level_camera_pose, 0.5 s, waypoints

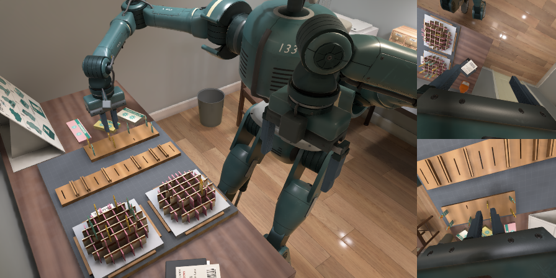R -307 654 850, 1 100 0, -82 1 -57, 19. L 146 389 404, 0 100 0, 69 0 -73, 110. Base. Camera 771, 0 64 77, 100 0 0
R423664462501600500418501443019 L536597351500600500569500427110 B500500500

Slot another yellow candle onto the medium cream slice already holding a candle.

R422675463500600501418501443019
